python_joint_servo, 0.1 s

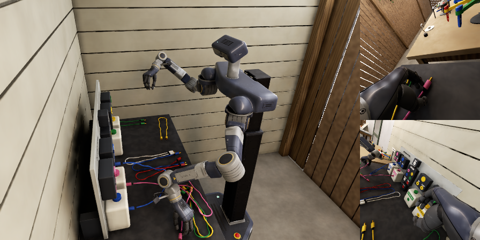R joints 86 73 -45 80 111 -98 -37, 409 -428 333, 12 33 -94, 76 58 30, 24, tips 15 27 124, 24 66 125, 6 67 126, -10 40 66, -21 39 59. L joints 57 80 -118 81 62 -95 163, 416 455 20, 10 13 -99, 61 -79 -4, 28, tips 15 -26 125, 24 -68 126, 6 -68 125, -10 -41 66, -22 -39 59. Torso joints 603. Base. Camera 619 1153 1014, -22 -83 -51, -97 25 2
right.servo_j([1.499, 1.266, -0.790, 1.391, 1.937, -1.710, -0.653])
right.gripper.move(0.024)
right.move_thumb(0.015, 0.027, 0.124)
right.move_index(0.024, 0.066, 0.125)
right.move_middle(0.006, 0.067, 0.126)
right.move_ring(-0.010, 0.040, 0.066)
right.move_little(-0.021, 0.039, 0.059)
left.servo_j([0.997, 1.403, -2.065, 1.406, 1.080, -1.651, 2.845])
left.gripper.move(0.028)
left.move_thumb(0.015, -0.026, 0.125)
left.move_index(0.024, -0.068, 0.126)
left.move_middle(0.006, -0.068, 0.125)
left.move_ring(-0.010, -0.041, 0.066)
left.move_little(-0.022, -0.039, 0.059)
torso.move(0.603)
base.move(0.000, 0.000, 0.000)

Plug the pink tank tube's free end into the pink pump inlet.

right.servo_j([1.499, 1.268, -0.789, 1.390, 1.938, -1.711, -0.652])
right.move_index(0.024, 0.065, 0.125)
right.move_middle(0.006, 0.066, 0.125)
left.servo_j([0.964, 1.404, -2.069, 1.417, 1.051, -1.636, 2.825])
left.move_thumb(0.015, -0.025, 0.125)
left.move_little(-0.021, -0.039, 0.059)
